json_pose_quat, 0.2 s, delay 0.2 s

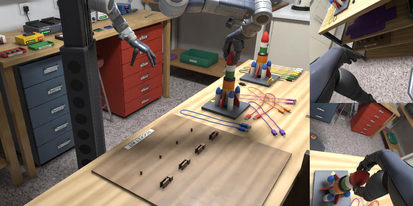R 551 -100 1021, -2 1 -100, -47 88 2, 29, tips 15 26 124, 23 70 125, 7 69 125, -10 43 56, -22 42 51. L 125 254 856, 0 0 -100, -100 0 0, 96, tips 15 12 123, 21 -106 124, 4 -106 125, -13 -107 122, -28 -104 102. Base. Camera 417 -1309 1428, -13 88 -45, 99 14 -1
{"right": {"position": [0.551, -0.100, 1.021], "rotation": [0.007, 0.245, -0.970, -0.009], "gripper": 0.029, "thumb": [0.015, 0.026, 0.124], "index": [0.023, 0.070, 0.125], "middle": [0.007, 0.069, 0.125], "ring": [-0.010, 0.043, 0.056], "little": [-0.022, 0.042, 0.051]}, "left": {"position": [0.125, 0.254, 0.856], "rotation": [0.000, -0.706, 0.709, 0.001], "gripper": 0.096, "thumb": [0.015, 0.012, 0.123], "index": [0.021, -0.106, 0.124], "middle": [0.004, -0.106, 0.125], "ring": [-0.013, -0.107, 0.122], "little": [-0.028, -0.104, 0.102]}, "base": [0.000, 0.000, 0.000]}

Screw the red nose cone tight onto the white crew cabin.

{"right": {"position": [0.549, -0.099, 1.019], "rotation": [0.000, 0.085, -0.996, -0.002], "gripper": 0.013, "thumb": [0.017, 0.041, 0.120], "index": [0.022, 0.061, 0.123], "middle": [0.006, 0.062, 0.123], "ring": [-0.011, 0.043, 0.056]}}
